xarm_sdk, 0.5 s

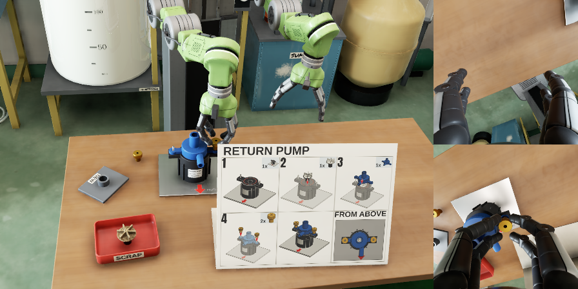R 596 -183 997, 0 0 -100, 54 84 0, 12, tips 18 -14 146, 18 14 147, -18 14 147, -18 -14 147. L 521 102 987, 2 -11 -99, -57 -82 8, 126, tips 18 74 147, 18 -74 147, -18 -74 147, -18 74 147. Base. Camera 1517 -556 1833, -70 29 -65, 33 94 5
right.set_servo_cartesian([595.6, -182.8, 997.1, 179.9, -0.1, 147.6])
right.set_gripper_position(81)
right.move_thumb(18.3, -14.2, 146.3)
right.move_index(18.4, 13.9, 146.7)
right.move_middle(-18.4, 14.0, 146.7)
right.move_ring(-18.4, -13.8, 146.6)
left.set_servo_cartesian([521.1, 101.9, 986.5, 175.4, -4.6, -34.3])
left.set_gripper_position(850)
left.move_thumb(18.4, 74.0, 146.6)
left.move_index(18.4, -74.1, 146.5)
left.move_middle(-18.4, -74.1, 146.5)
left.move_ring(-18.4, 74.1, 146.5)
base.move(0.0, 0.0, 0.0)

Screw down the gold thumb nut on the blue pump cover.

right.set_servo_cartesian([595.4, -183.1, 996.5, 179.8, -0.2, 214.2])
right.set_gripper_position(82)
right.move_thumb(18.3, -14.1, 146.3)
right.move_index(18.4, 13.7, 146.7)
right.move_middle(-18.4, 14.0, 146.9)
right.move_ring(-18.4, -14.1, 146.5)
left.set_servo_cartesian([520.9, 101.9, 986.1, 175.4, -4.6, -34.2])
base.move(0.1, 0.1, 0.0)
